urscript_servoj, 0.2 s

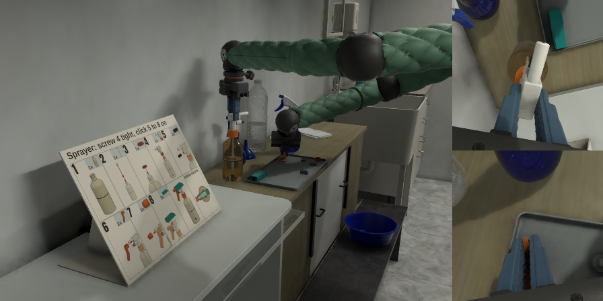R joints 64 3 -84 63 32 -105 -55, 895 56 28, 25 -59 -77, -92 -40 0, 7. L joints 82 41 -84 70 -96 88 -89, 967 365 228, 0 -1 -100, -89 46 0, 17. Torso joints 774. Base. Camera 279 1684 535, 46 -84 -28, -88 -48 0
servoj([1.1115, 0.0563, -1.4710, 1.0997, 0.5606, -1.8390, -0.9613]) # right
rq_move(239) # right
servoj([1.4242, 0.7192, -1.4593, 1.2294, -1.6837, 1.5359, -1.5476]) # left
rq_move(216) # left
set_torso([0.774])
set_base([0.000, 0.000, 0.0000])

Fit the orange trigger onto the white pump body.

servoj([1.1271, 0.0662, -1.4512, 1.1386, 0.5614, -1.8714, -0.9386]) # right
rq_move(255) # right
servoj([1.4196, 0.7203, -1.4497, 1.2317, -1.6886, 1.5401, -1.2945]) # left
rq_move(255) # left
set_base([0.000, 0.000, 0.0004])
